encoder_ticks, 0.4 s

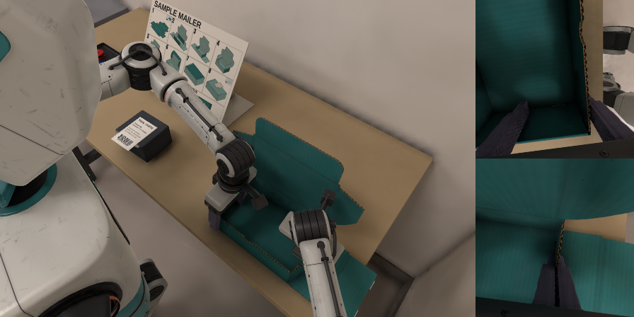R joints 57 53 -68 113 58 -80 45, 487 -221 18, 31 7 -95, 21 -98 0, 2. L joints 90 4 -103 92 90 -85 9, 386 -16 28, -2 12 -99, -98 -20 -1, 90. Torso joints 312. Base. Camera 144 -365 790, 39 49 -78, 78 -62 0
2701,2649,1275,3333,2707,1143,2559,2,3067,2094,881,3091,3073,1086,2155,90,312,0,0,2048

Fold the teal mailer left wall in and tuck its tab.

2694,2644,1265,3307,2713,1144,2536,0,3061,2124,873,3115,3070,1084,2168,87,311,0,0,2048
